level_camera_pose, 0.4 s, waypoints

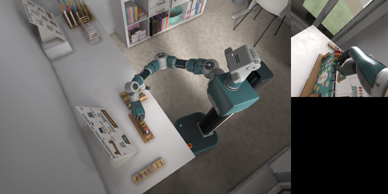R -51 1072 396, -4 95 -32, 40 -28 -87, 0, tips 15 39 123, 24 53 125, 6 54 125, -10 43 56, -22 41 51. Base. Camera 1990, -1 89 46, 100 1 0
R487768349496595468540472413000t500500500i500500500m500500500r500500500l500500500 B500500500

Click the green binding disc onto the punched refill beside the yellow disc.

R487766349496595468540473413000t503515494i498491497m500491496r500500499
